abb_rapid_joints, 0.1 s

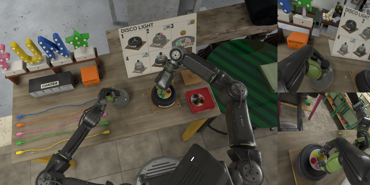R joints 89 19 -84 59 124 -95 -89, 505 -59 97, 0 0 -100, -67 74 0, 28, tips 14 25 124, 24 68 126, 7 69 126, -10 40 66, -21 39 59. L joints 64 67 -72 112 55 -30 92, 543 192 94, 22 -76 -61, -96 -28 0, 10, tips 15 -29 124, 15 -63 126, 6 -45 63, -10 -43 56, -22 -42 51. Torso joints 374. Base. Camera 81 135 1084, 41 -5 -91, -21 -98 -4
T_ROB_R: MoveAbsJ [89.5,18.6,-84.0,59.0,123.7,-94.6,-89.0], vmax, fine, tool0;
T_ROB_R: g_MoveTo 28.0;
T_ROB_R: Set_thumb [14.4,25.3,124.2];
T_ROB_R: Set_index [24.1,67.9,125.7];
T_ROB_R: Set_middle [6.8,68.8,125.6];
T_ROB_R: Set_ring [-9.9,39.9,66.1];
T_ROB_R: Set_little [-21.1,39.1,59.3];
T_ROB_L: MoveAbsJ [64.1,67.3,-71.8,112.1,55.2,-30.3,92.3], vmax, fine, tool0;
T_ROB_L: g_MoveTo 9.7;
T_ROB_L: Set_thumb [15.2,-29.4,123.9];
T_ROB_L: Set_index [15.1,-63.4,125.7];
T_ROB_L: Set_middle [6.5,-44.9,62.9];
T_ROB_L: Set_ring [-10.1,-43.1,55.8];
T_ROB_L: Set_little [-22.0,-42.0,51.0];
Set_torso [373.6];
Set_base [0.0,0.0,0.0];

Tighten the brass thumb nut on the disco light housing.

T_ROB_R: MoveAbsJ [89.5,18.5,-84.0,58.8,123.6,-94.7,-89.0], vmax, fine, tool0;
T_ROB_R: g_MoveTo 28.4;
T_ROB_R: Set_thumb [13.8,25.2,124.3];
T_ROB_R: Set_middle [6.9,68.7,125.6];
T_ROB_R: Set_ring [-9.9,40.0,66.2];
T_ROB_R: Set_little [-20.8,39.1,59.3];
T_ROB_L: MoveAbsJ [64.1,67.3,-71.8,112.0,55.4,-30.2,92.1], vmax, fine, tool0;
T_ROB_L: g_MoveTo 0.0;
T_ROB_L: Set_thumb [16.0,-40.3,121.0];
T_ROB_L: Set_index [17.2,-52.8,122.6];
T_ROB_L: Set_middle [6.4,-44.9,63.0];
T_ROB_L: Set_ring [-10.2,-43.4,55.5];
T_ROB_L: Set_little [-21.6,-42.0,51.2];
Set_base [0.1,0.0,0.0];
